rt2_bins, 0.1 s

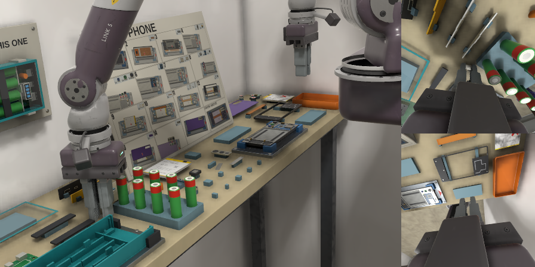R 370 -256 127, -1 0 -100, 0 -100 0, 12. L 456 418 12, 1 0 -100, -90 -44 -1, 13. Base. Camera -137 954 394, 54 -78 -31, -83 -55 -7

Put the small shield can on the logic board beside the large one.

0 128 128 128 128 128 128 223 128 128 132 128 128 128 233 128 128 128
